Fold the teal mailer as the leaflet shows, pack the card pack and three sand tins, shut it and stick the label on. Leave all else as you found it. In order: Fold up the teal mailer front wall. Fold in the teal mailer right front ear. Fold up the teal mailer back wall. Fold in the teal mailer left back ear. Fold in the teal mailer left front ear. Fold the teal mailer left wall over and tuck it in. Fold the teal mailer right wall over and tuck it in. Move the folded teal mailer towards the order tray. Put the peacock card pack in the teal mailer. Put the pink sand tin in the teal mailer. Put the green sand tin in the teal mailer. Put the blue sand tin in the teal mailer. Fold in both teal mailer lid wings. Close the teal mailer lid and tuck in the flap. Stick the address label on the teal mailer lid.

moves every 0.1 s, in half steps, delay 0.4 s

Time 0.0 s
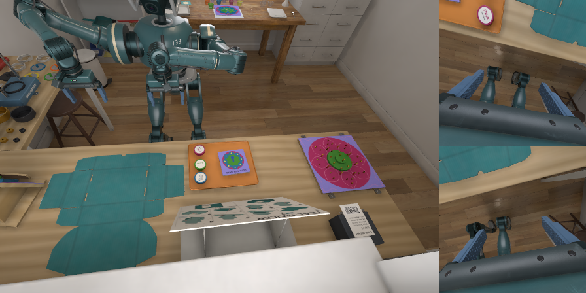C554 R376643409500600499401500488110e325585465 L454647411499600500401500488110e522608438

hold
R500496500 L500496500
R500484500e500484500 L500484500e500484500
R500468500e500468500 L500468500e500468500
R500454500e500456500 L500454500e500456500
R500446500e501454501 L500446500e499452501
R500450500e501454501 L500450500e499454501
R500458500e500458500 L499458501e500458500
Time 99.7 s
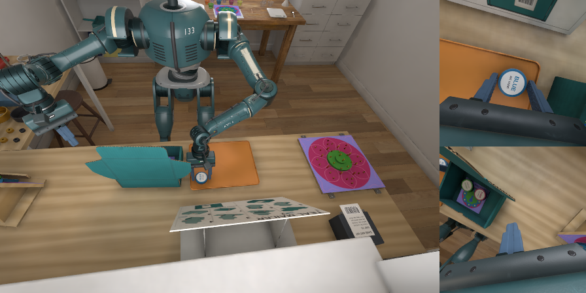C554 R391633347519597482432500427000e346614414 L493693349504596472401500488053e551620405

L500488500
L500468500
L501448501499500501500
L501428501
L496414502
L482420508500502500500e500458492
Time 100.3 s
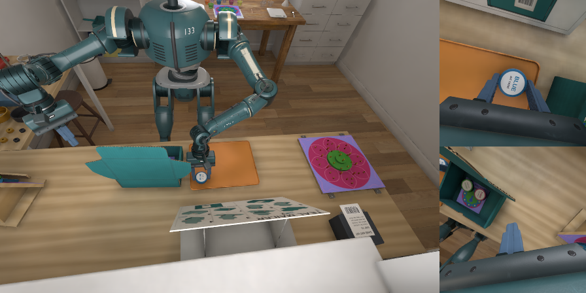C554 R391633346519597482432500427000e346614414 L493691349504596472401500488052e551619405

L460438514
L436464522501504499500
L414486532501506499500
L402498535500506500500
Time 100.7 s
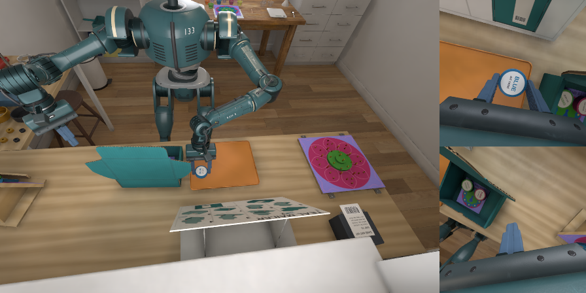C554 R391633346519597482432500427000e346614414 L493676349503596471401499488052e553612404

L398502537500506500500
L398502537500506500500e424502479
L398502537e419500482
L407510534499504501500e426506489
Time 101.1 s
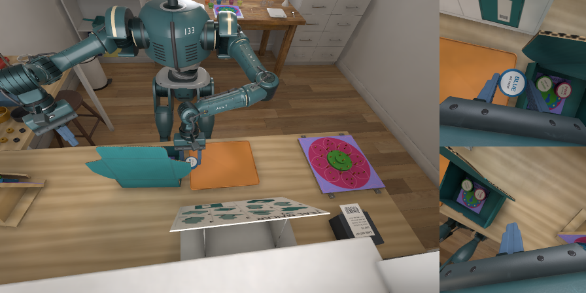C554 R391633346519597482432500427000e346614414 L478669354503596471400500491052e543611399

L421524530500506500500e433518496
L443546521e448524501
L469570510
L490578502
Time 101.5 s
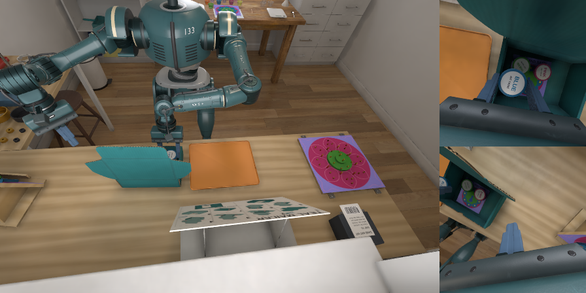C554 R391633347519597482432500427000e346614414 L457670361502596471400500494052e526612395

L500564500500500503500
L500546500
L501534499
L500524500
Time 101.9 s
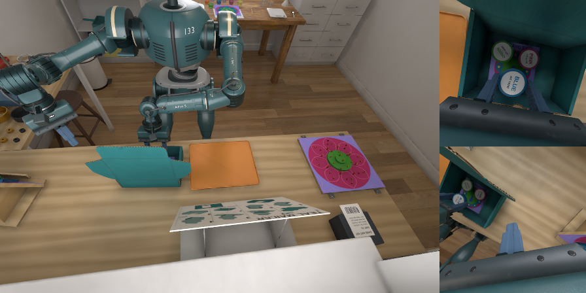C554 R391633347519597482432500427000e346614414 L446681365502596471400501497052e518619396

L500510500
hold
hold
L500500500
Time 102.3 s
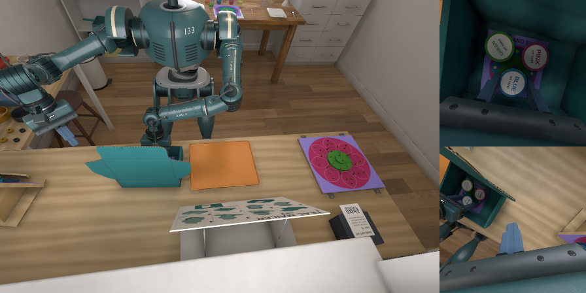C554 R391633346519597482432500427000e346614414 L447691365501596471400500497052e517623398

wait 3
R500500500500500500540 L500500500500500500538
R500500500500500500540
R500500500500500500540
R500500500500500500540
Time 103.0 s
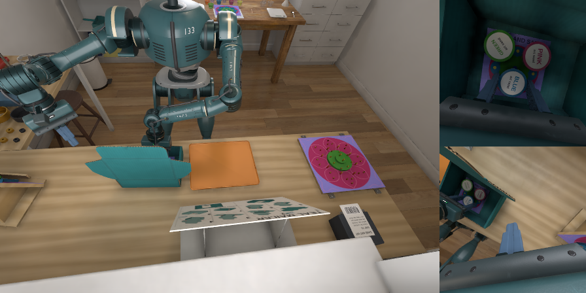C554 R391633347519597482432500427000e346614414 L447691365501596471400500497052e517623398

R500500500500500500540
R500500500500500500540
R500500500500500500540
R500500500500500500540
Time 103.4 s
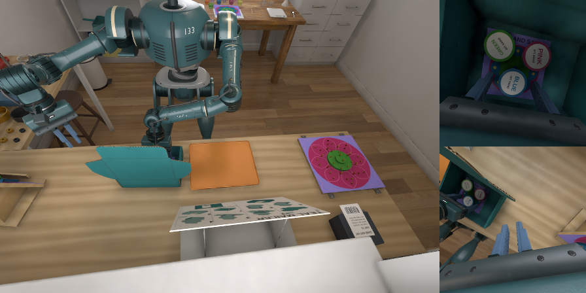C554 R391633347519597482432500427025e346614414 L447691365501596471400500497084e517623398

R500500500500500500538
hold
hold
hold
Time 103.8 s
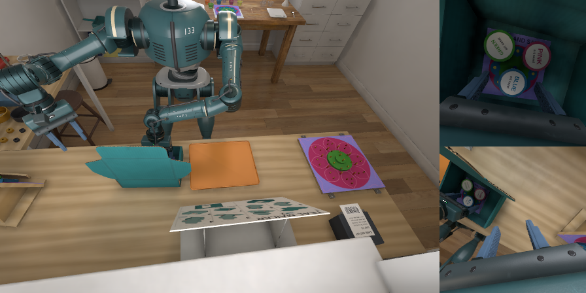C554 R391633347519597482432500427061e346614414 L447691365501596471400500497090e517623398

hold
hold
L500486500
L500454500
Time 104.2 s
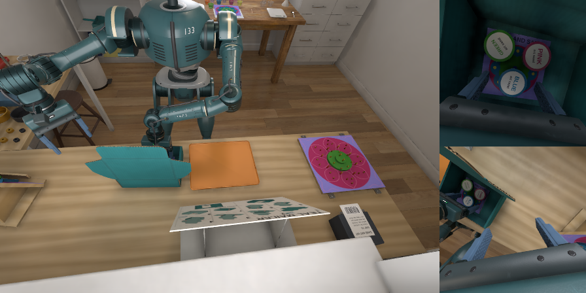C554 R391633347519597482432500427090e346614414 L447691365501596471400500497090e517623398

L500422500
L504410501500504500500
L513410498501510499500e522450491
L525418493501518499500e534450493
L538424489501526499500e551454498
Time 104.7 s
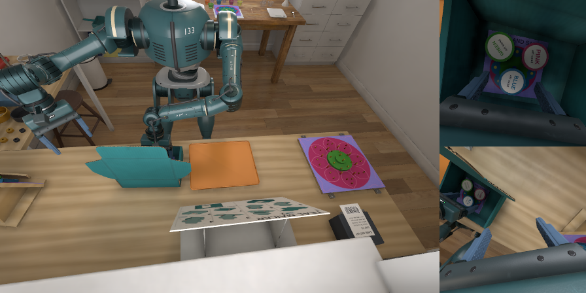C554 R391633346519597482432500427090e346614414 L446685365500596470400499497090e519619397

R501502499 L548432487501532499500
R505506491498500496500 L550436487501534499500
R516516480491500489500 L550438487501536499500
R524526468485502484500 L550438487501536499500
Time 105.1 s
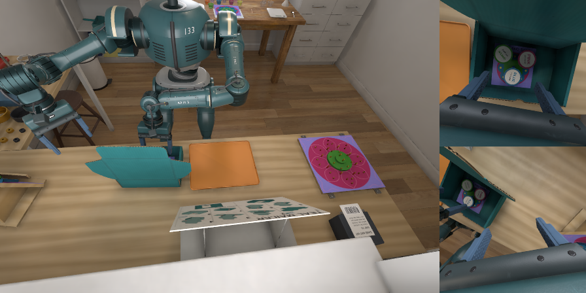C554 R391633347519597482432500427090e346614414 L450666364498596471400500506090e526609395

R528530463482502481500 L552438485501536499500
R530528462482500478500 L553440484501534499500
R531528463482500478500 L551444477500534500500
R527524468484502482500 L549452464499532501500
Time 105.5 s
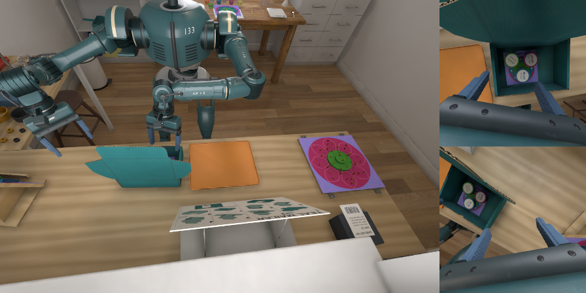C554 R393635344524595478432501427090e346617414 L461652361491596474405500531090e538603397

R518516478488500489500 L546466447496526504500
R508508488494500495500 L541482432492522506500e523498510
L541494418490520507500e513504504
L534498422490514507500e504508501
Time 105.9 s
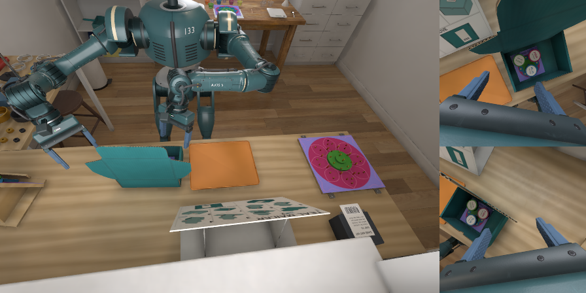C554 R399641336538587467432502427090e346622416 L471640357485596477416500554090e548598400

L518502454495508506500e501510499
Le499504501
L500498500
hold
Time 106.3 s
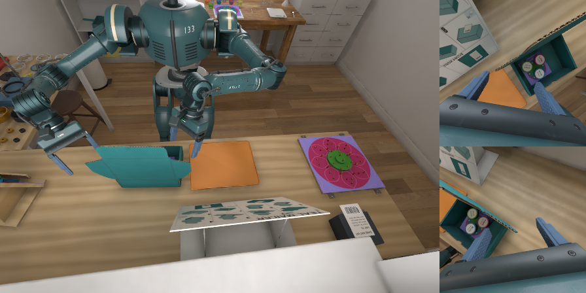C554 R401642333541584463432501427090e347623417 L481637342476594476426499567090e551599402

hold
hold
R501502501
L500502500
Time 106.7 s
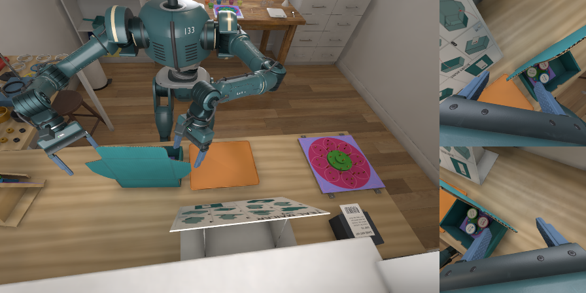C554 R401642334541584463432501427090e347623416 L482637339474593475427498569090e551600402

hold
hold
hold
R503522503499500499460 L497524500499498499460
R504544504499498499460 L493548499499498499460
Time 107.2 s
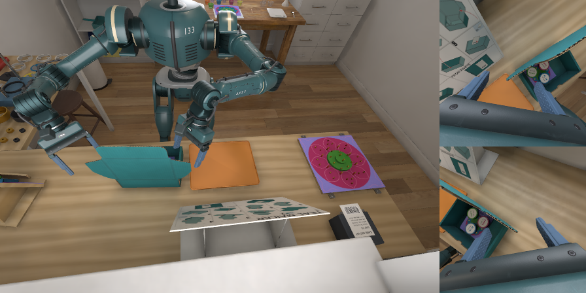C554 R401643334541584464432501427090e347623416 L482637339474593475427498569090e551600402

R506556505499498499460 L491560498497500500460
R506550505497500500460 L493554499497500500460
R505532513497500500460 L498534509500498500460
R502510518500500500460 L497512519500500500460
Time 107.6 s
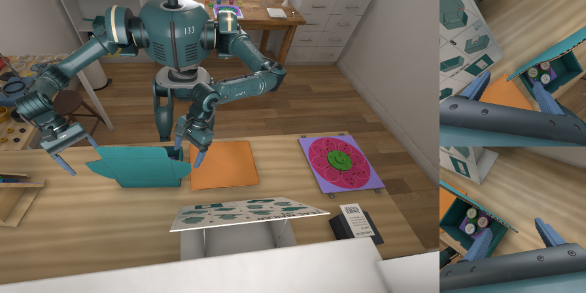C554 R401647334541583463432501427076e346625418 L481642339475593474427499568077e550602402

R501498523500500500460 L495500523500500500460
R505500524500500500460 L494500524500500500460
R511500524 L490500523
R512500525 L487500523e506496503
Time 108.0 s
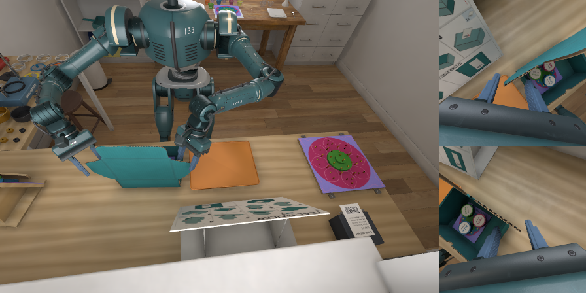C554 R402654336541583462432501427040e345628421 L480649340475593473427500568041e551606402

R515500522501506499500 L484500520500494500500e499494499
R512502516500514500500 L486502515500486500500e499492499
R509502514499526501500 L491502513500474500500e493498496
R513502515500534500500 L486502515500466500500e487498493
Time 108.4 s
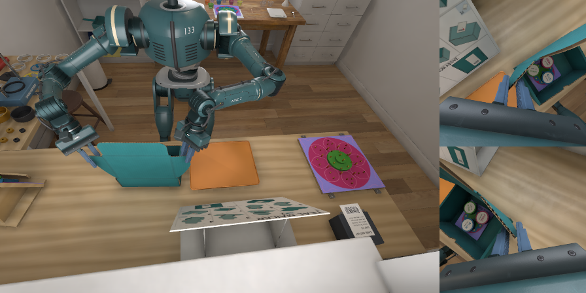C554 R404654342541583462432500426007e343627424 L478649345475593473427500568008e553606403

R516502512500540500500 L484504515500460500500e481498491
R517500511500540500500 L484504512501460501500e475496488
R517500511500538500500 L482504511501462501500e477498490
R519502509500536500500 L482504511501462501500e473500488
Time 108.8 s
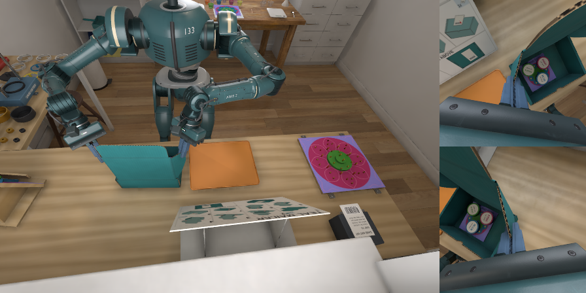C554 R406654345535582455421500438002e341628426 L475649348479592468417501555002e551605402

R519502509499536499500 L481504509500464503500e468500487
R520502508499536499500 L481506509500464503500e470502488
R521502506496536499500 L479506508499464504500e467502489
R520504508494534497500 L479508511496464504500e468504490
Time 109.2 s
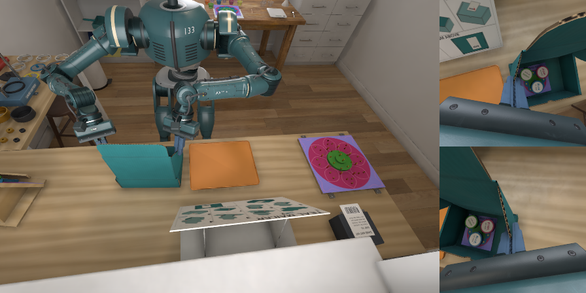C554 R410654347520582446407499464002e344630424 L472649350490592462404501528002e546604400

R519506509489528498500 L482510513492472503500e474506493
R516508512486518498500 L485514516489480503500e487508496
R511512515480510498500 L491518522483490504500
R508518518474502498500 L493524526477498501500
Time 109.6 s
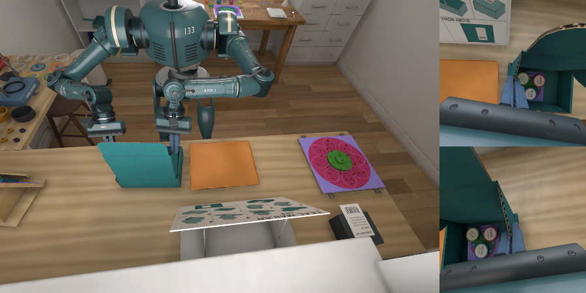C554 R413655349505579439400500491002e350635420 L469650352501590456400501501002e540604398

R505522518470498500500e479510540 L495528528473500500500
R505524518470496500500 L495532528472502501500
R504524517470496500500 L495534528472502501500
R504526517470498500500 L495536528473502500500
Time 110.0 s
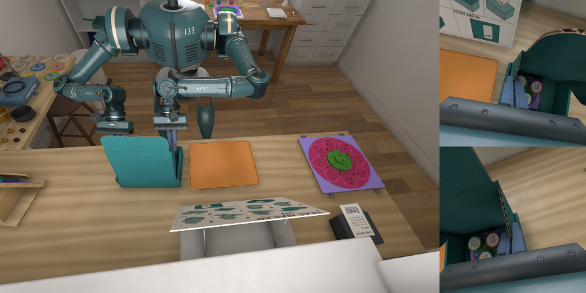C554 R414657352499569427400502503002e350640424 L467652356506582443401500490002e538606397

R505528515470498500500 L495536526473502500500
R505528513470498500500 L495538523473504500500
R505530513470496500500 L495540523473504500500e482532502
R505528513473496500500 L494538521474504498500e477528501
